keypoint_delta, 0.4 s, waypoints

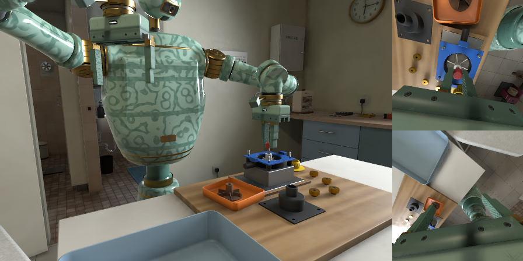R -154 -28 519, 0 100 0, -97 0 23, 110. L 225 169 729, 0 100 -1, -48 1 88, 21. Base. Camera 309, 0 17 99, 100 2 0

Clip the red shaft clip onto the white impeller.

R501500500499500500499500498 L500508498509501485489501521 B500500500
